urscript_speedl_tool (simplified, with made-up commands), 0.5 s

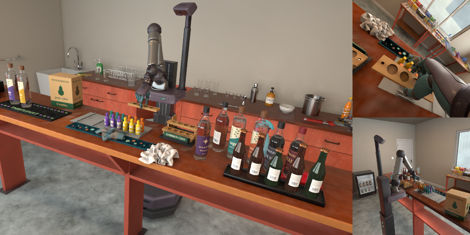R -167 514 1522, 0 100 0, -42 0 -91, 29, tips 15 17 124, 15 76 125, 6 45 63, -10 43 56, -22 42 51. Base. Camera 674, 3 35 93, 100 -9 0

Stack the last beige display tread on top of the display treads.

speedl(in_tool([0.276, -0.080, -0.008, 0.01, 0.00, 0.05]), a=5)
rq_move(219)
set_thumb([0.000, 0.000, 0.000])
set_index([0.000, 0.000, 0.000])
set_middle([0.000, 0.000, 0.000])
set_ring([0.000, 0.000, 0.000])
set_little([0.000, 0.000, 0.000])
set_base([0.000, 0.000, 0.000])
